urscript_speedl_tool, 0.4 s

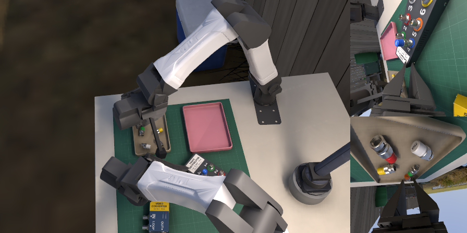R -99 869 581, -36 75 56, -84 0 -54, 23. L 22 865 415, 36 63 69, -29 78 -56, 13. Camera 1719, 0 83 56, 100 0 0

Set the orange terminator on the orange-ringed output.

speedl(in_tool([0.014, -0.002, 0.015, 0.01, 0.00, 0.00]), a=5) # right
rq_move(177) # right
speedl(in_tool([0.000, 0.000, 0.000, 0.00, 0.00, 0.00]), a=5) # left
rq_move(210) # left
